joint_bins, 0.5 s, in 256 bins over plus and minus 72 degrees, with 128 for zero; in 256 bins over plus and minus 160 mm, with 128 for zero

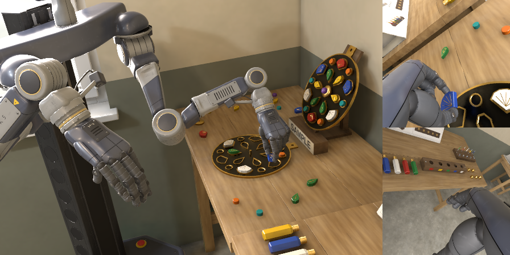R joints 69 85 -50 100 74 -97 22, 478 -350 313, 0 0 -100, 100 0 0, 96, tips 15 -12 123, 21 106 124, 4 106 125, -13 107 122, -28 104 102. L joints -30 53 72 89 -14 -98 -79, 541 214 56, 0 0 -100, -78 62 0, 14, tips 15 -27 124, 15 -67 125, 7 -45 63, -10 -42 56, -22 -41 51. Torso joints 526. Base. Camera 969 -790 752, -51 72 -47, 84 52 -12

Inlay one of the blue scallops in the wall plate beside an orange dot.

128 128 128 128 128 128 128 255 128 128 128 128 128 128 128 128 128 128 128 128 128 128 128 145 128 121 111 132 116 102 0 128 128 128 128 128 128 128 128 128 128 128 128 128 128 128 128 128 128 128
